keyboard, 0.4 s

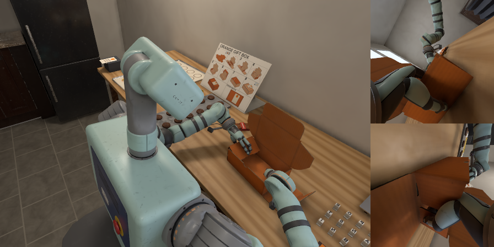R 371 731 590, 71 65 28, -44 10 89, 0, tips 13 27 103, 18 37 104, 4 37 101. L 254 715 742, 40 86 -31, -39 47 79, 59, tips 13 -6 106, 17 -80 107, 3 -74 105. Base. Camera 757, 0 61 79, 100 0 0

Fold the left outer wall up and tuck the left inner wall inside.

R> r5 w1 k1 j1 L> d1 f1 w1 x2 thumb 0 -1 -1 index 0 1 0
